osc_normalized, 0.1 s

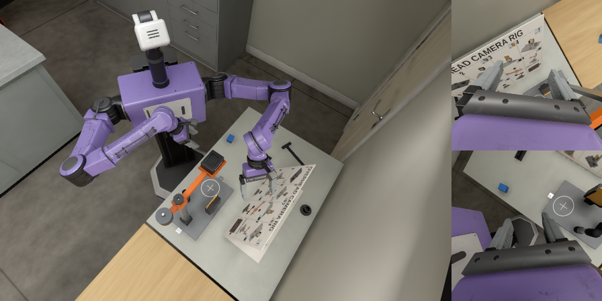R 264 73 243, 7 51 -86, 98 -20 -4, 60. L 603 214 343, 53 -5 -85, -11 -99 -1, 94. Base. Camera 812 -30 1166, -43 20 -88, 34 94 5

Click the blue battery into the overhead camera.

[-0.026, 0.085, -0.072, 0.014, 0.006, 0.101, -0.29, 0.007, 0.001, -0.006, 0.003, -0.011, -0.009, -0.99, 0.000, 0.000, 0.000]
